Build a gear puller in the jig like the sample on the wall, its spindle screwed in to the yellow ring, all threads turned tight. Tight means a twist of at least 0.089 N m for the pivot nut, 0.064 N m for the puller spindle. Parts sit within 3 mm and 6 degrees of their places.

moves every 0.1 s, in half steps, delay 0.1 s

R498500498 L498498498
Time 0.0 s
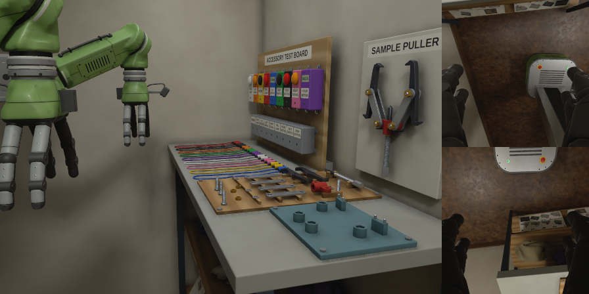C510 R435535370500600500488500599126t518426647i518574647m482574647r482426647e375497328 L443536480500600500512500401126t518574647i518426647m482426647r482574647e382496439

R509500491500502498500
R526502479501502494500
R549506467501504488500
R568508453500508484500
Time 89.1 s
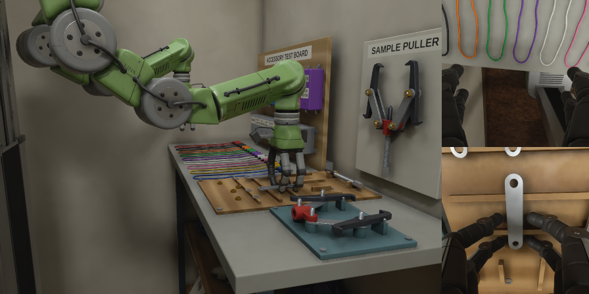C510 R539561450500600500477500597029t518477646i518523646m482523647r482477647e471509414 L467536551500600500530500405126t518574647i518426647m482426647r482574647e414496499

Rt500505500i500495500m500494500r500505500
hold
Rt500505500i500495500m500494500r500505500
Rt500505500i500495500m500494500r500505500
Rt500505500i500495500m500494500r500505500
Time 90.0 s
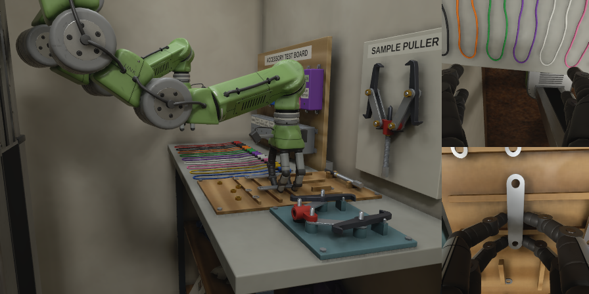C510 R539561450500600500477500597016t518484647i518516646m482515647r482483647e471509414 L467536551500600500530500405126t518574647i518426647m482426647r482574647e414496499

Ri500488495m500487495
R498484498r500513495
R500458498
R504438482500504500500
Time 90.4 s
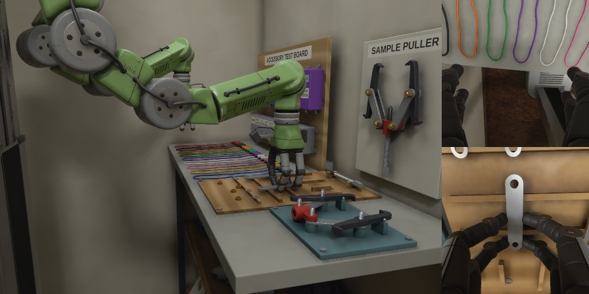C510 R539559450500600500477500597015t518484646i518516646m482515646r482484646e471508414 L467536551500600500530500405126t518574647i518426647m482426647r482574647e414496499

R509434451500510500500
R516446418500518500500
R523466391500524500500
R528482377500526502500
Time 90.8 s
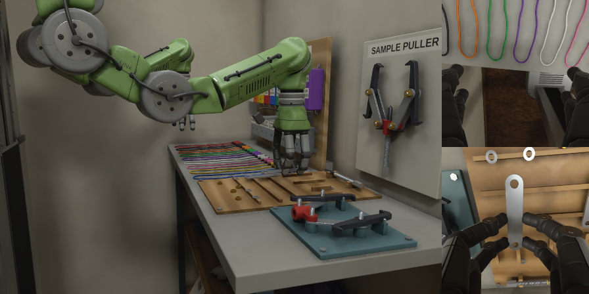C510 R542548438501600500485500599015t518484646i518516646m482515646r482484646e473505409 L467536551500600500530500405126t518574647i518426647m482426647r482574647e414496499

R529488371500528502500
R528490373498528500500
R528488373498528500500
R528490375498528500500
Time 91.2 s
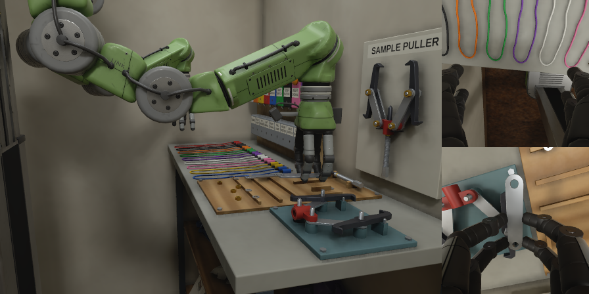C510 R548545412500600501505499600015t518484646i518516646m482515646r482484646e475504400 L467536551500600500530500405126t518574647i518426647m482426647r482574647e414496499

R528492375498528500500
R522510393498524500500
R513532428498516498500
R507538465498508498500
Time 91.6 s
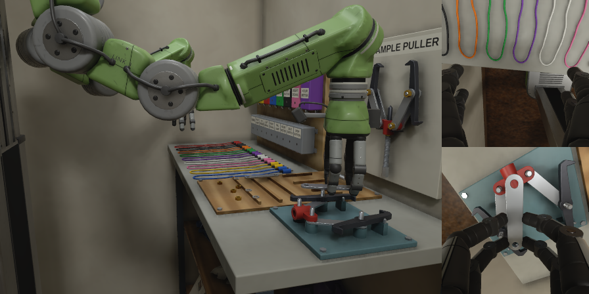C510 R554546389499600500523500597015t518484646i518516646m482515646r482484646e480504392 L467536551500600500530500405126t518574647i518426647m482426647r482574647e414496499

R501520488
hold
hold
hold
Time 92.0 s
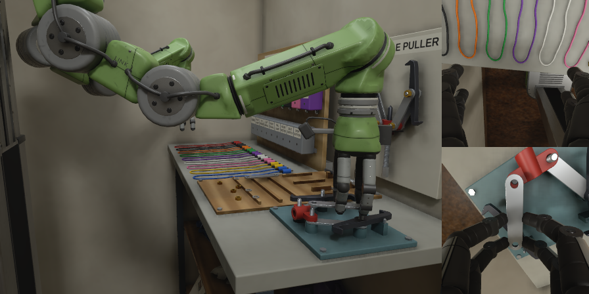C510 R555550386500600500525500597015t518484646i518516646m482515646r482484646e479505392 L467536551500600500530500405126t518574647i518426647m482426647r482574647e414496499

hold
hold
R498498502
hold
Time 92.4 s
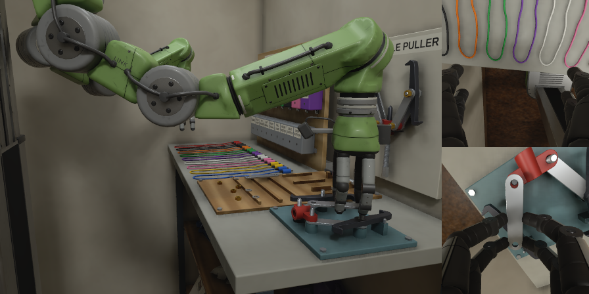C510 R555550386500600500525500597015t518484646i518516646m482515646r482484646e479505392 L467536550500600500530500405126t518574647i518426647m482426647r482574647e414496499

hold
hold
R496504500
R496508500500498502500
R496508498
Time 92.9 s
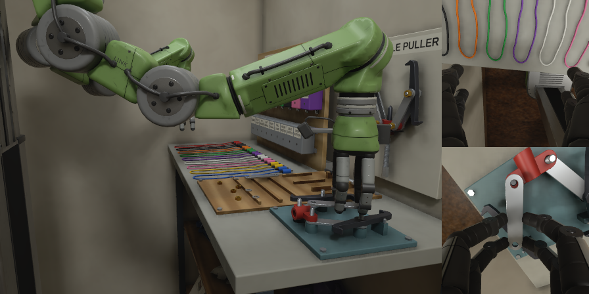C510 R554551386500600500525500597015t518484646i518516646m482515646r482484646e479505392 L467536551500600500530500405126t518574647i518426647m482426647r482574647e414496499

R498504498
R498506500
R498506500
R498504500
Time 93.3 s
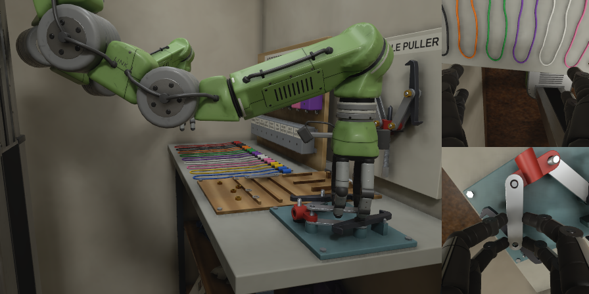C510 R554553386499600500524501597015t518484646i518516646m482515646r482484646e479506392 L467536551500600500530500405126t518574647i518426647m482426647r482574647e414496499

hold
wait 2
R498500500t500505498i500494498m500494498r500506498
R498502500t500501500i500499500m500499500r500501500
Rt500499500i500501500m500501500r500499500
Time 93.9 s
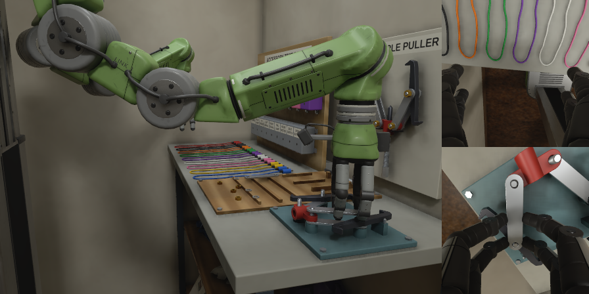C510 R554553386499600500524501597016t518484646i518516646m482515646r482484646e479506392 L467536551500600500530500405126t518574647i518426647m482426647r482574647e414496499

Rt500498500i500501500m500501500r500498500
Rt500498500i500502500m500501500r500497500
R498494500t500497499i500502499m500502499r500496500
R497470506500498500500t500496500i500504500m500505500r500494501
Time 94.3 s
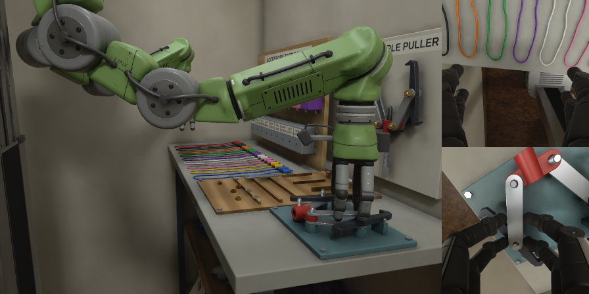C510 R554553386499600500524501597020t518482646i518518646m482517647r482482646e479506392 L467536551500600500530500405126t518574647i518426647m482426647r482574647e414496499

R492448523500496500500t500496500m500505500
R482454564500490500500i500503501
R472478605500484500500m500502500
R467494630500480500500
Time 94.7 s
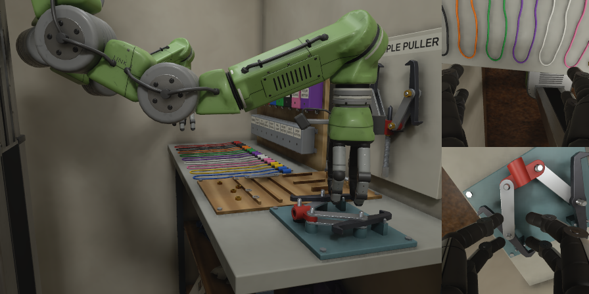C510 R552546395499600500519501598028t518477646i518522647m482522647r482477647e477504396 L467535550500600500530500405126t518574647i518426647m482426647r482574647e414496499

R467500634502480500500i500501500
R467504634502480502500
R467506634502480502500e491500547
R467504632502478500500e493498547
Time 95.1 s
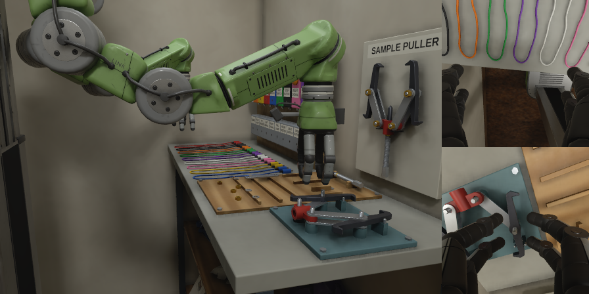C510 R546546423499600499505501600029t518477646i518523647m482523647r482477647e474505406 L467536551500600500530500405126t518574647i518426647m482426647r482574647e414496499

R465504632502478500500e493496549
R465504632502480500500
R467502632502480500500
R467506632502480500500
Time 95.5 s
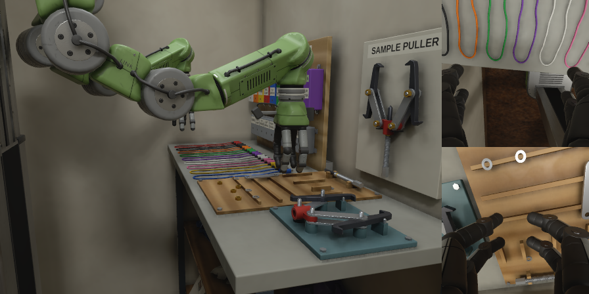C510 R539547450499600499490501600029t518477646i518523647m482523647r482477647e473504417 L467536551500600500530500405126t518574647i518426647m482426647r482574647e414496499

R468512626502480500500
R475530595502486500500
R486544558504490498500
R492536523
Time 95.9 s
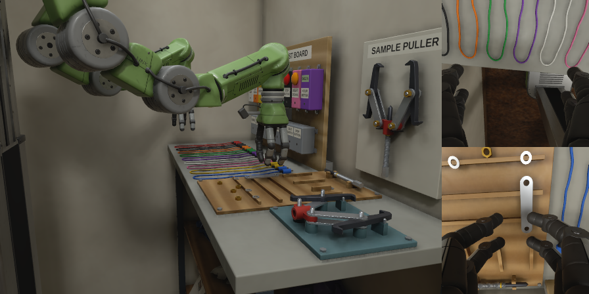C510 R533552473499600499478501598029t518477646i518523647m482523647r482477647e473504427 L467536551500600500530500405126t518574647i518426647m482426647r482574647e414496499

hold
hold
hold
R500498498500500500500
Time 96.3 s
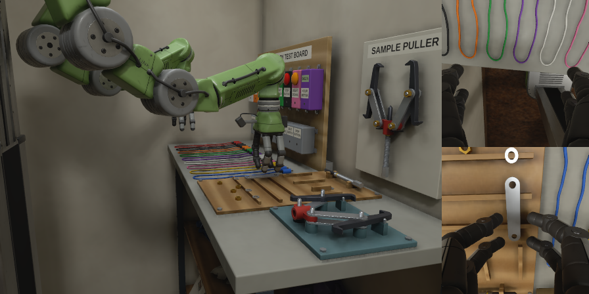C510 R532555475500600500477500597029t518477646i518523647m482523647r482477647e473505427 L467536551500600500530500405126t518574647i518426647m482426647r482574647e414496499

R500498498
R502506498
R504518498
R504524498
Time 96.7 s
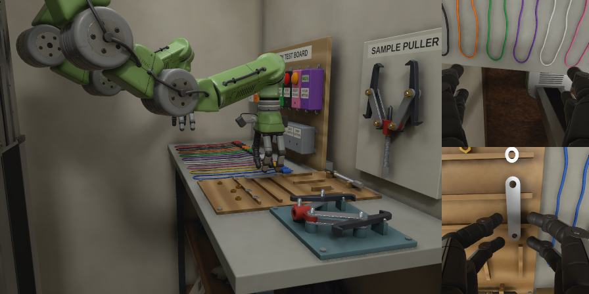C510 R533556475500600500477500597029t518477646i518523647m482523647r482477647e473505427 L467536551500600500530500405126t518574647i518426647m482426647r482574647e414496499

R500522498
R500516498500500500500
R498512498
R498506498
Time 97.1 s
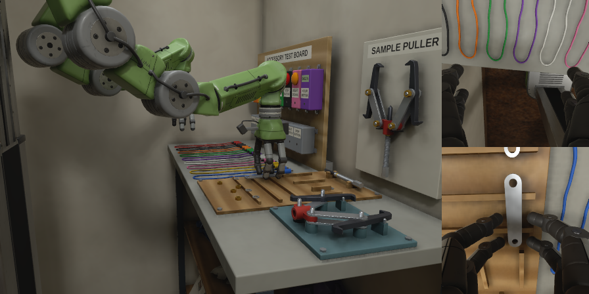C510 R533561475500600500477500597029t518477646i518523647m482523647r482477647e474505427 L467536551500600500530500405126t518574647i518426647m482426647r482574647e414496499

R498502496
hold
hold
hold
hold
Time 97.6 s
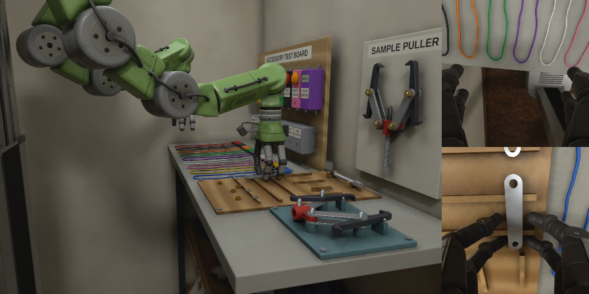C510 R533561475500600500477500597029t518477646i518523647m482523647r482477647e473506427 L467536551500600500530500405126t518574647i518426647m482426647r482574647e414496499

hold
hold
R500498496
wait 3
Rt500504500i500495500m500495500r500505500
hold
Rt500504500i500495500m500495500r500505500
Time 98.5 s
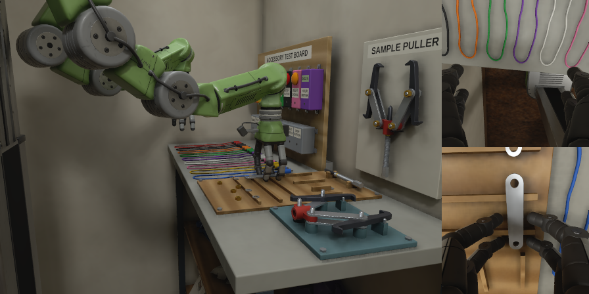C510 R533561475500600500477500597025t518479646i518521647m482521647r482479647e473506427 L467536551500600500530500405126t518574647i518426647m482426647r482574647e414496499

Rt500504500i500495500m500495500r500505500
Rt500504500i500495500m500495500r500505500
Rt500504501i500495500m500495500r500502500
Rt500502499i500495498m500496498r500504498
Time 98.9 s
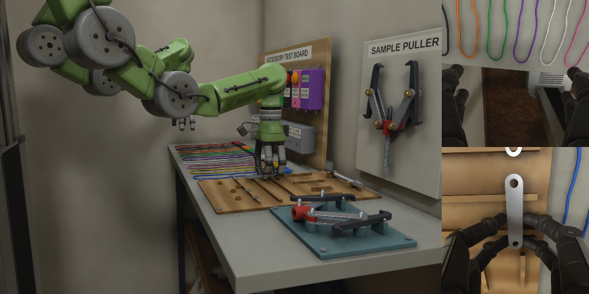C510 R533561475500600500477500597017t518483647i518517647m482516647r482483647e473506427 L467536551500600500530500405126t518574647i518426647m482426647r482574647e414496499

Rt500505497i500491496m500491496r500510496
Rt500508496i500486494m500487494r500515494
Ri500487495r500514495
R501490488500498500500i500488495
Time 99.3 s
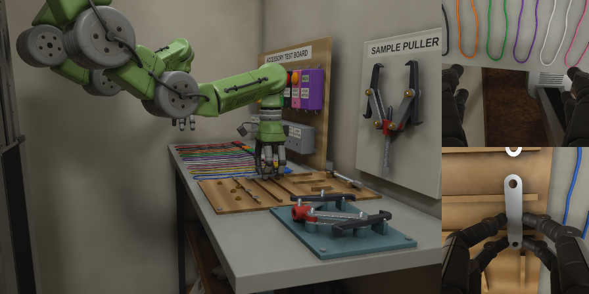C510 R533561475500600500477500597015t518484646i518515646m482515646r482484646e473506427 L467536551500600500530500405126t518574647i518426647m482426647r482574647e414496499

R505474467500494500500
R514462434500486500500
R522462397500478500500
R528466375500472500500
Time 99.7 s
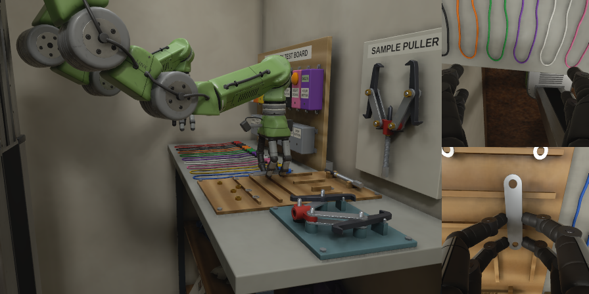C510 R536555463500600500468500595015t518484646i518515646m482515646r482484646e473506421 L467536551500600500530500405126t518574647i518426647m482426647r482574647e414496499

R529468367500470500500
R529470367498472502500
R529470367498472502500
R529470369498470500500
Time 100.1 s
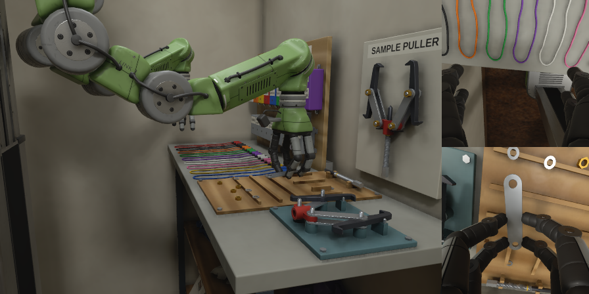C510 R543549436500600501449499586015t518484646i518515646m482515646r482484646e473505410 L467536551500600500530500405126t518574647i518426647m482426647r482574647e414496499

R529470369498470500500
R525488385498476500500
R518520418498484500500
R509534453498490500500
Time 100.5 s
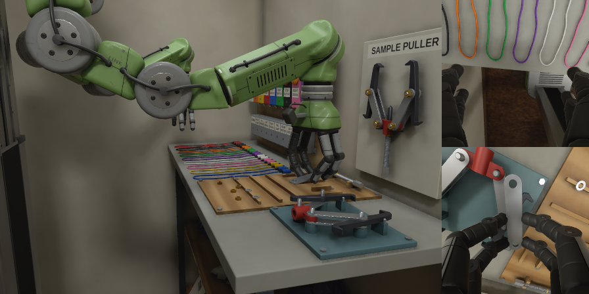C510 R548547413500600500435499576015t518484646i518515646m482515646r482484646e474503402 L467536551500600500530500405126t518574647i518426647m482426647r482574647e414496499

R502520482
hold
hold
hold
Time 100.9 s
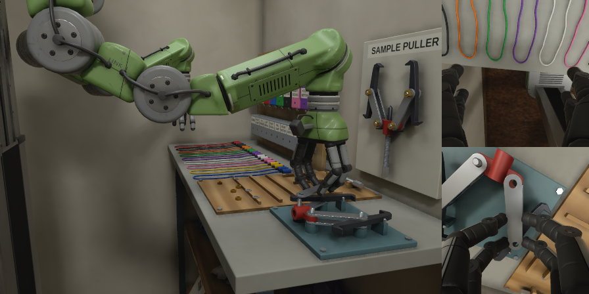C510 R549550411500600500434500575015t518484646i518515646m482515646r482484646e474504401 L467536551500600500530500405126t518574647i518426647m482426647r482574647e414496499

hold
R498504500
R496508500502500500500
R496508500
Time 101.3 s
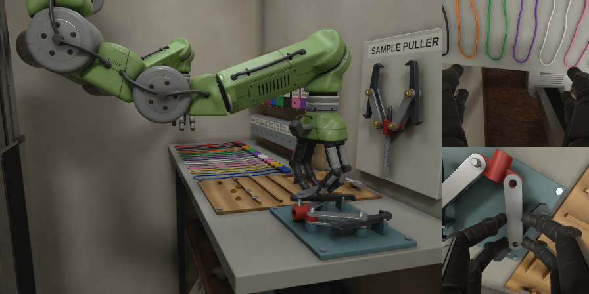C510 R548551411499600500434500575015t518484646i518515646m482515646r482484646e474505401 L467536551500600500530500405126t518574647i518426647m482426647r482574647e414496499

R498506498
R498506500t500509497m500489496
R498508500
hold
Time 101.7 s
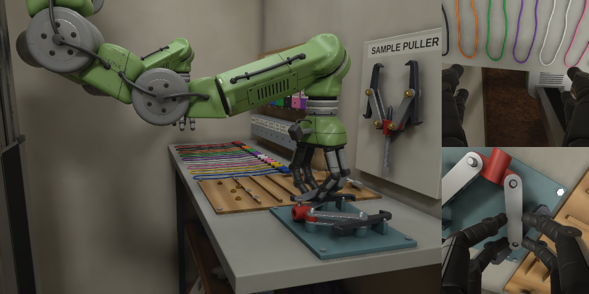C510 R548553411500600500434499575015t518484646i518515646m482515646r482484646e473506401 L467536551500600500530500405126t518574647i518426647m482426647r482574647e414496499

R498502498
hold
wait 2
R498500498t500508497i500489496m500490496r500512495
R498502498t500503499i500495499m500495499r500505499
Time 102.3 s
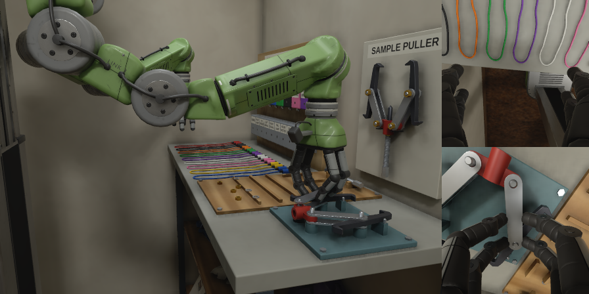C510 R548553411500600500434499575015t518484646i518515646m482515646r482484646e473506401 L467536551500600500530500405126t518574647i518426647m482426647r482574647e414496499

Rt500499500i500501500m500501500r500499500
R498502500t500499500
Rt500499500i500501500m500502500r500499500
R500496500500498500500t500498500i500502500m500503501r500498500
